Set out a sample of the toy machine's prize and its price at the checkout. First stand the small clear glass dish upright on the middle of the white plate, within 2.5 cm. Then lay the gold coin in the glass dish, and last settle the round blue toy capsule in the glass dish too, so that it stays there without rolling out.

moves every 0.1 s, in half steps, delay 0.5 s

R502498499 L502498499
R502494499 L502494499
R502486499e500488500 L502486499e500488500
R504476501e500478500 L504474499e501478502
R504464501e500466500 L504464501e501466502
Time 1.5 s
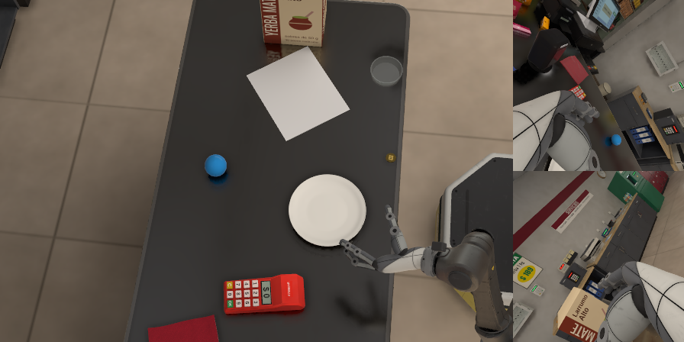C565 R566896574410504456456512589103t509490633i525612635m507613635r489613631e669934631 L532896393449514585575459552104t509510633i525388635m507387635r489387631e616955339

R504454499e498456501 L502454501e498456501
R502444499e496446501 L502444499e496446499
R502444499e496446501 L502444499e496446499
R502448499e498450501 L502448499e498450499
R502454501e498456501 L502454499e498456501
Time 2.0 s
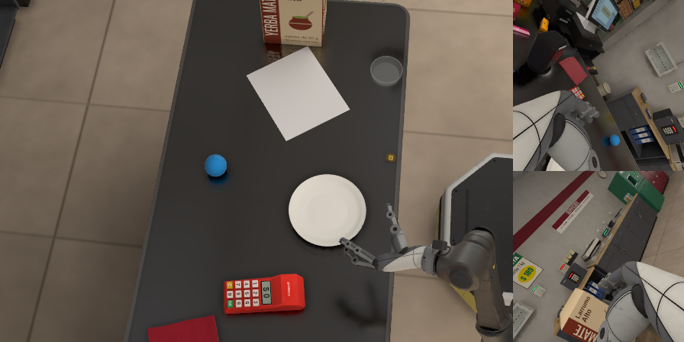C565 R566891574410504456457512589103t509490633i525612635m507613635r489613631e669929631 L532891393449514585575459552104t509510633i525388635m507387635r489387631e616950339

R502458501e500460500 L504458499e500460500
R502458501e500460500 L504458499e500460500
R502456499e498458501 L502456501e498458501
R504456499e498458501 L502456501e498458501
R502460499e500462500 L502460499e501462502
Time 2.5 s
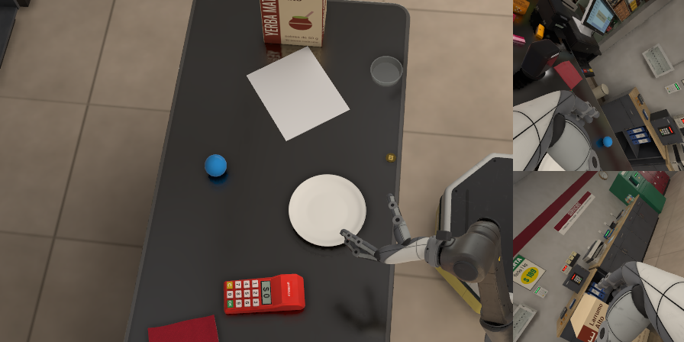C565 R566876574410504456456512589103t509490633i525612635m507613635r489613631e668915631 L532876393449514585575459552104t509510633i525388635m507387635r489387631e615937339

R502458499e500460500 L504458499e501460502
R502454499e500454500 L502452499e498454501
R504454501e500454500 L502452499e498454501
R504454501e500456500 L502454499e498456501
R502456499e498458501 L504456501e500458500
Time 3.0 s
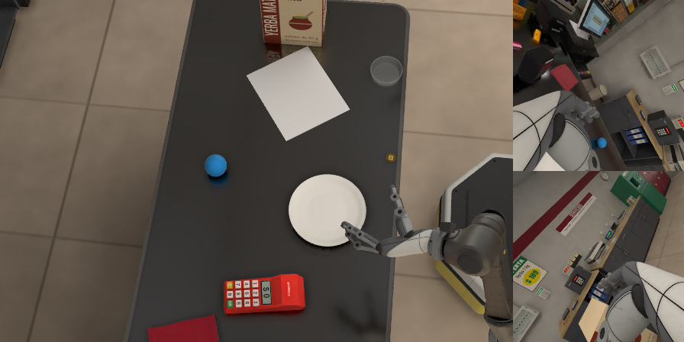C565 R566866574410504456456512589103t509490633i525612635m507613635r489613631e668904631 L532866393449514585575459552104t509510633i525388635m507387635r489387631e615926338

R502462499e500464500 L504462501e502464501
R502474499e501474498 L502474499e503474503
R504486501e501486498 L502486499
hold
hold
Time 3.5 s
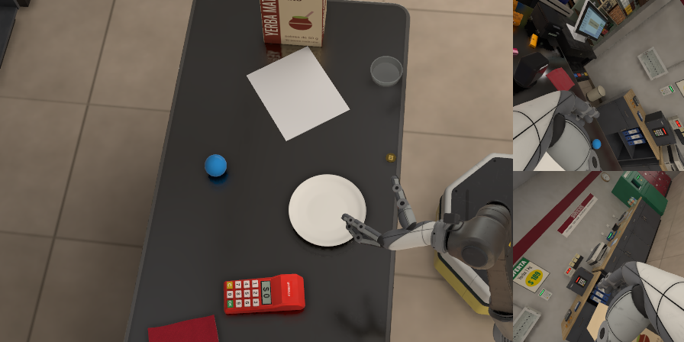C565 R566854574410504456456512589103t509490633i525612635m507613635r489613631e669892631 L532854393449514585575459552104t509510633i525388635m507387635r489387631e615914338

R502496499
hold
hold
L502498501
L496508509496504501500
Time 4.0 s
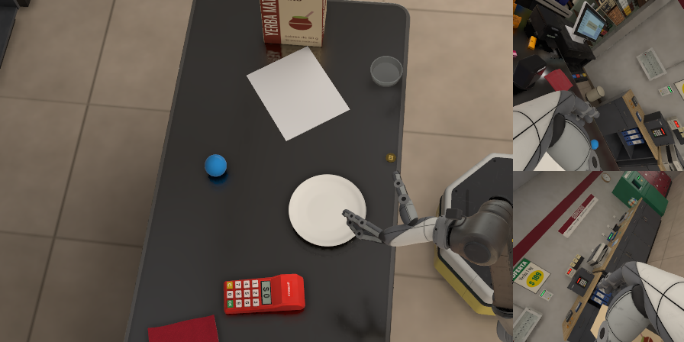C565 R566851574410504456457512589103t509490633i525612635m507613635r489613631e669889631 L532851393449514585575459552104t509510633i525388635m507387635r489387631e616910339

L486524523488510501500e484514515
L475542543480516504500e474520524
L468556563474522505500e468526532
L463572583467530507500e460530543
L464586606459538510500e451534554
L468598628452546514500e444538566
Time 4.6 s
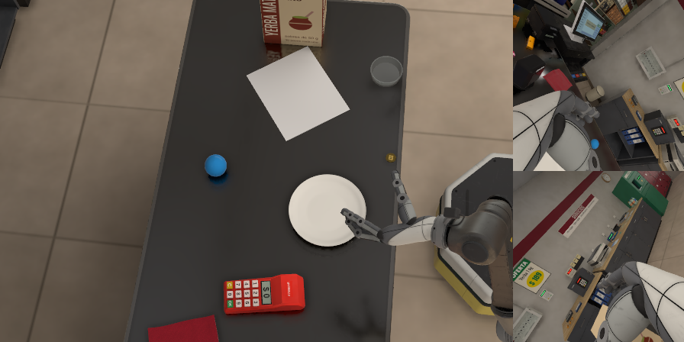C565 R566851574410504456457512589103t509490633i525612635m507613635r489613631e669889631 L531854395452517586577461551104t509510633i525388635m507387635r489387631e615911340

L476604650447552519500e439538578
L489608672445560526500e439534586
L506608690441568533500e438530597
L524606699440574538500e438526605
L543604702440580544500e440520611
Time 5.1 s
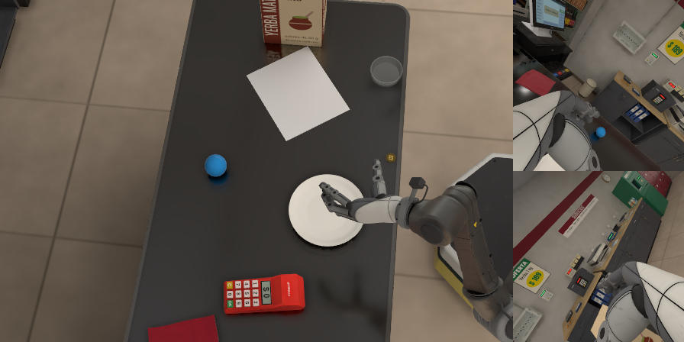C565 R566851574410504456457512589103t509490633i525612635m507613635r489613631e669889631 L522876420477544587593483533104t509510633i525388635m507387635r489387631e603919352

L560598697441584550500e446514611
L576588686444584553500e453506611
L586580671447584557500e461500611
L591570653454582557500e469498604
L592562632460578555500e475494594
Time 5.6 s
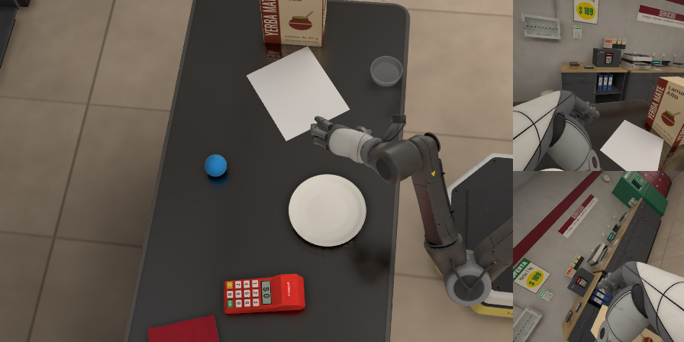C565 R566851575410504456457512589103t509490633i525612635m507613635r489613631e669889631 L525907469504583555594515470104t509510633i525388635m507387635r489387631e587927378

L588554610465572552500e480492585
L579544588469562546500e487492572
L567536568476552538500e492492560
L554526549484540530500e494492545
L538518531489528520500e496494530
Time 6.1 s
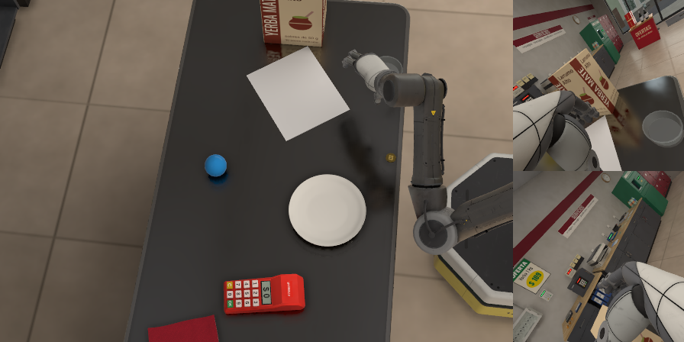C565 R566851575410504456457512589103t509490633i525612635m507613635r489613631e669889631 L545928511482597513535519408104t509510633i525388635m507387635r489387631e576926406

L521508515495516510500e499498517
hold
hold
hold
hold
